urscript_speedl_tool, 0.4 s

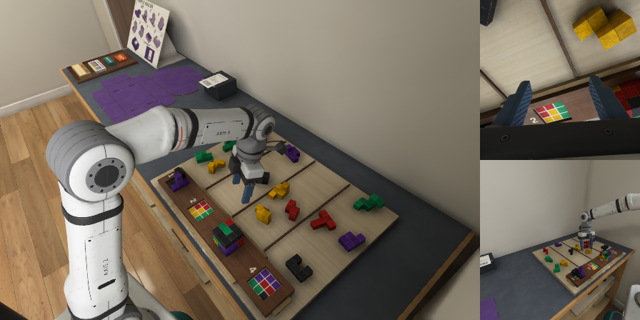R -38 629 545, -22 97 -7, 34 1 -94, 66. Camera 725, -4 69 73, 100 6 0

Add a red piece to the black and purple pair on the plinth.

speedl(in_tool([0.140, 0.137, -0.032, -0.03, 0.85, -1.39]), a=5)
rq_move(102)
